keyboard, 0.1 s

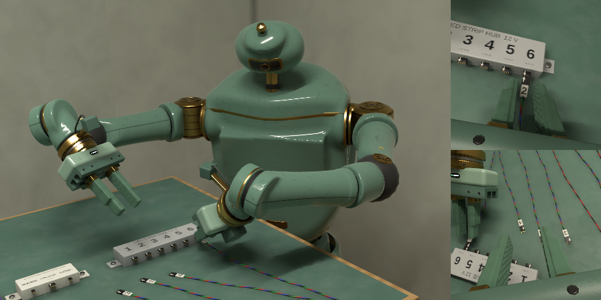R -191 350 876, 66 65 -39, -50 -1 -87, 34. L -53 446 945, -44 65 62, 82 0 58, 20. Camera 483, -1 28 96, 100 3 0

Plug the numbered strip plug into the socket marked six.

L> a2 r17 w3
